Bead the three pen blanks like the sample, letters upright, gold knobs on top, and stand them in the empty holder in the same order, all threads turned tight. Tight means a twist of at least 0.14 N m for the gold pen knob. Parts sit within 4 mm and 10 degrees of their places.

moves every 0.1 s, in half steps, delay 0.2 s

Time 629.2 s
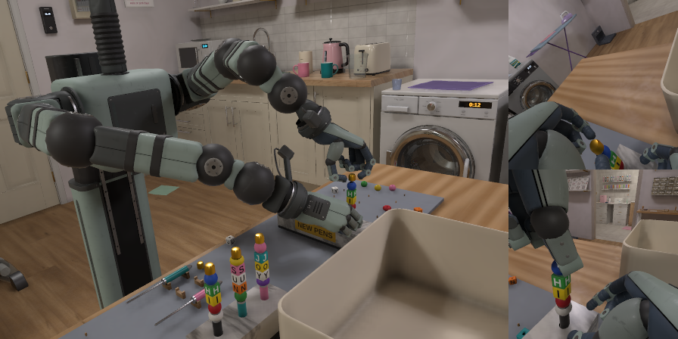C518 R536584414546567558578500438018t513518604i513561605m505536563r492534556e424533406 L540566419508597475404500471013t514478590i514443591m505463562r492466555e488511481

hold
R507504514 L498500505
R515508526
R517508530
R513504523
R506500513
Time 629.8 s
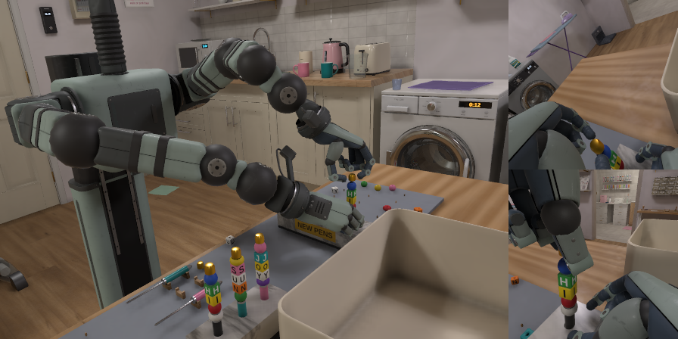C518 R537585417546567559578500438018t513518604i513561605m505536563r492534556e426534408 L540566419508597475404500471013t514478590i514443591m505463562r492466555e488511482

hold
hold
Rt500501500i500498500
R499498503t500505500i500495500
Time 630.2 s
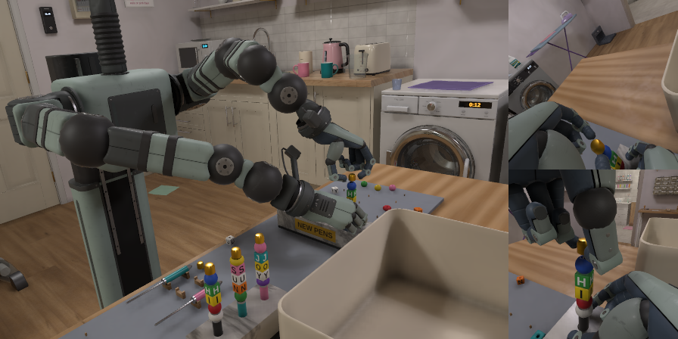C518 R539586420546567558578500438018t513518604i513561605m505536563r492534556e428534409 L540566419508597475404500471013t514478590i514443591m505463562r492466555e488511482

hold
Ri500495500
Rt499504500i500495500
Rt499504500i500495500
Ri501495500
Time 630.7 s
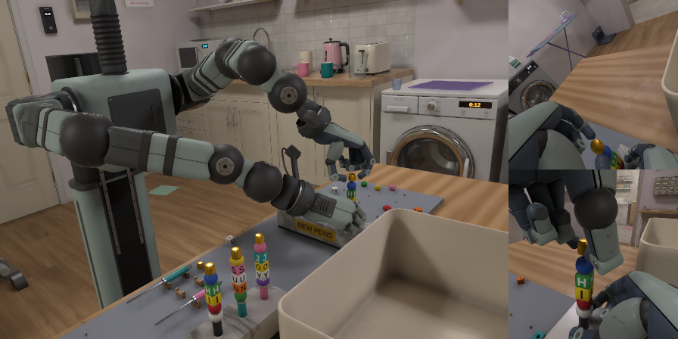C518 R539586420546567558578500438011t513522604i513556605m505536563r492534556e428534409 L540566419508597475404500471013t514478590i514443591m505463562r492466555e488511482

Rt500504500i501495500
Rt500504500i500495500
Rt500504500i500495500
Rt500501499i500498499
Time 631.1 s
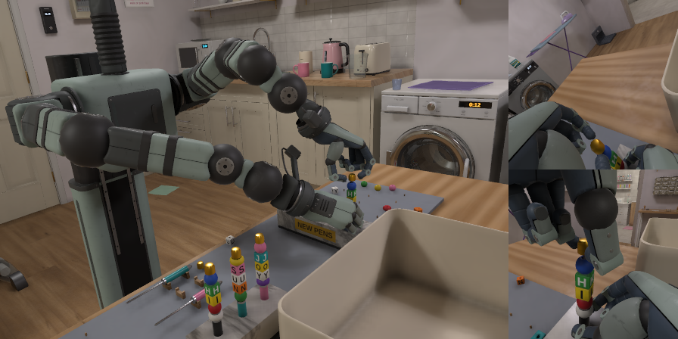C518 R539586420546567558578500438004t512526604i513550606m505536563r492534556e428534409 L540566419508597475404500471013t514478590i514443591m505463562r492466555e488511482

Rt501506498i501494497m500500498r500500499
Rt501509497i502491496m500500497r500500497
hold
Rm500500497
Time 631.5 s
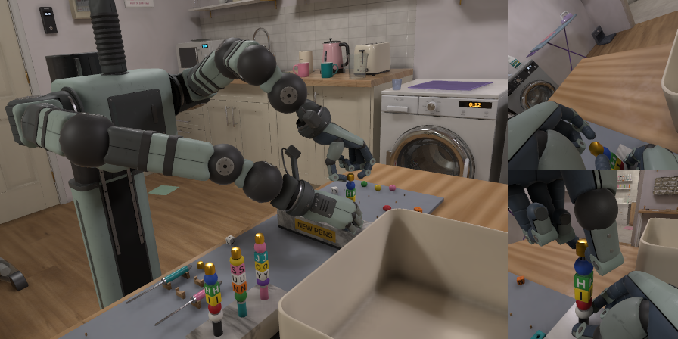C518 R539586420546567558578500438003t512527604i513548605m505537562r492534555e428534409 L540566419508597475404500471013t514478590i514443591m505463562r492466555e488511482

Rt501509497m500500497r500500498
Rr500500498
Rt501507498i501494498
R497496499t500502500i500498500m500500501r500500501
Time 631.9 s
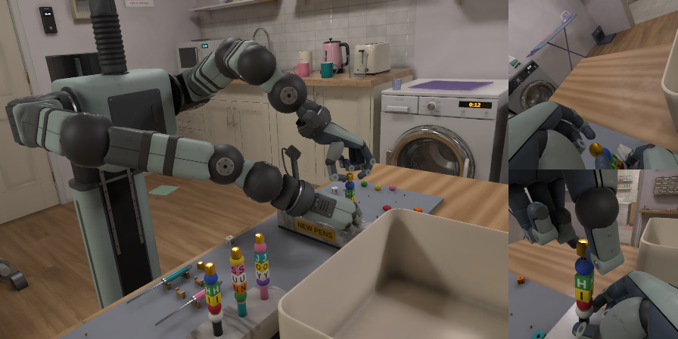C518 R539586420546567558578500438001t513528604i514548605m505537559r492534552e428534409 L540566419508597475404500471013t514478590i514443591m505463562r492466555e488511482

Rt500499500i500501500
R497498499t500499500
Rt500502500i500498500m500500504r500500503
Rt500507498i500494498m500500503r500500502
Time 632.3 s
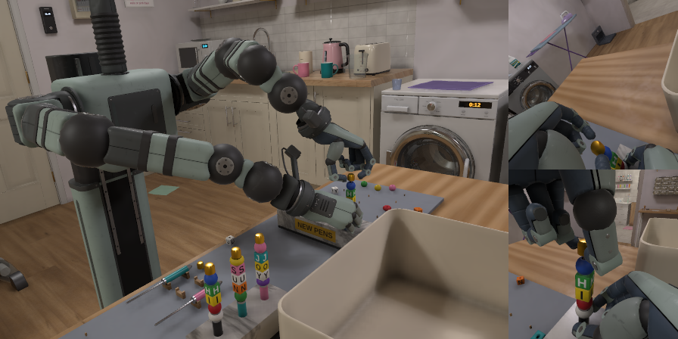C518 R539586420546567558578500438003t513527604i514549606m505537558r492534552e428534409 L540566419508597475404500471013t514478590i514443591m505463562r492466555e488511482

Rt501512497i501489497m500500499r500501499
Ri501490496r500500498
Rr500500498
R496498502m500500497r500500498
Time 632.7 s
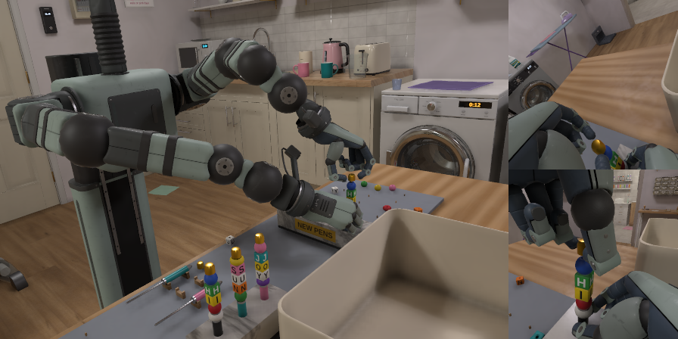C518 R539586419546567558578500438002t513528604i513548605m506537561r492534554e428534409 L540566419508597475404500471013t514478590i514443591m505463562r492466555e488511482

Rr500500498
Rm500500497r500500498
hold
Rm500500498r500500498
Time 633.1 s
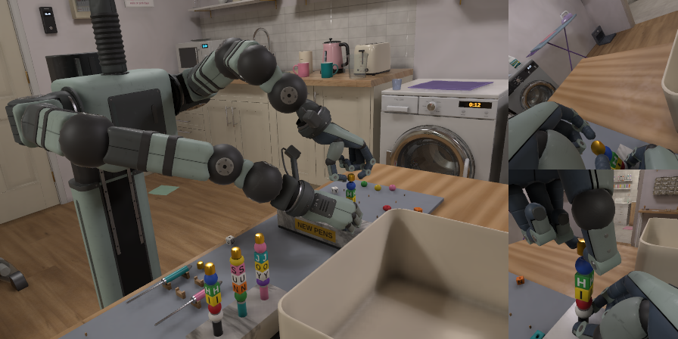C518 R539586419546567558578500438001t513528604i513548605m506537557r492534551e428534409 L540566419508597475404500471013t514478590i514443591m505463562r492466555e488511482

hold
Rt500508497i501492497m500500498r500501498
Rt500505499i501495499m500501499
Rt500504499i501496499m500501500r500501500
R496498500m500500502r500500501
Rr500500502
Rm500499502
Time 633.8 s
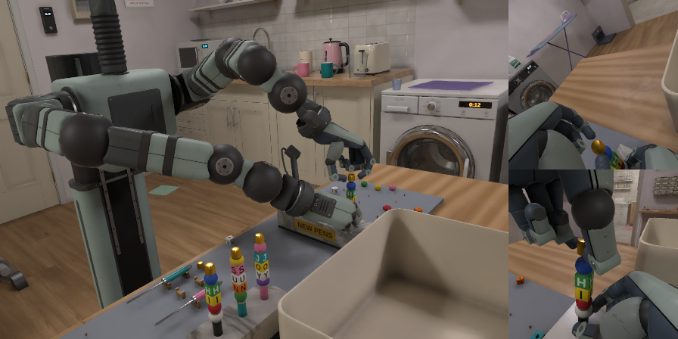C518 R539586419546567558578500438003t513528605i514549606m506538554r492535548e428534409 L540566419508597475404500471013t514478590i514443591m505463562r492466555e488511482

Rt500506498i501494498
Rt499505499i500495499
Lt500497500i500503500
Ri500495498 L497500504t500495500i500505500
Rt500504499 Lt501495500
Li501505500e495498498
Rt500505498i501494498 L499500503500514500500t500501500i500505500
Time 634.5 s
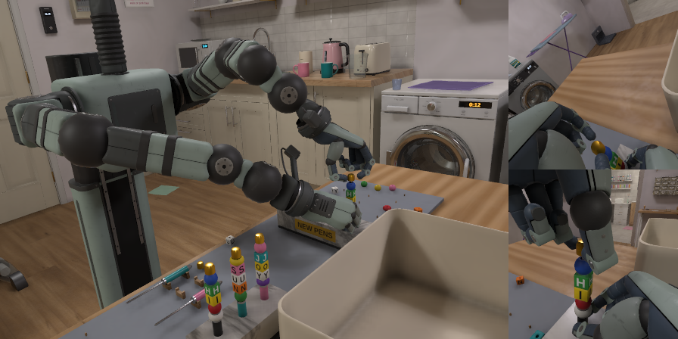C518 R539586419546567558578500438002t512528605i513549606m506537556r492535550e428534409 L540566419508597475404500471010t514477590i515445592m505463562r492466555e488511482

Rt500507498i501493498 L499498503500538500500t500503500i501505500e540458547
Ri502492498m500501499r500500499 L502496504499562503500i501505500
Rt500508497i502491497m500501498r500501498 L500496504499582503500i501505500
Rt500505498i501494498 L499496503498594501500t500501500i500505500
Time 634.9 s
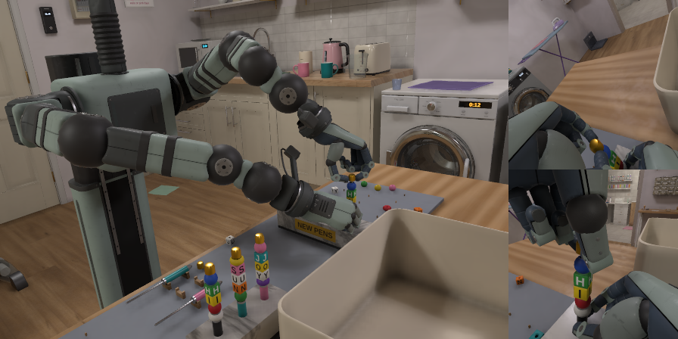C518 R539586419546567559578500438002t513528604i513549605m506537556r492535550e428534409 L540566418505597475401501484006t514475591i515451592m505463562r492466555e492505486

Rt500504499i500495499m499500500r499500500 L498498501498596501500t500497499i500502498
Ri500496499m500499501r500499501 L499498498498596501500t501493497i501504496m500500498r500500498
Rr500499502 L498498496498598501500t501489496i502507495m500500497
Rm500500501 L499498498498598501500i502508495r500500498
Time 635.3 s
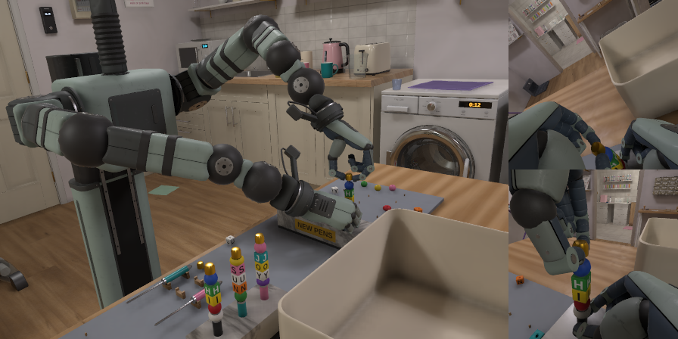C518 R539586419546567558578500438002t512528604i514548605m506538555r492536548e428534409 L540566419488597477411500546006t514477591i516455592m505463562r492466555e506499505

L499498498498598501500t500491497i501510495m500500497r500500498
L498496496498590501500m500500497r500500498
L496498497498574501500t502491496r500500498
L494500501500550500500t501495498i499505497m500500499r500500499
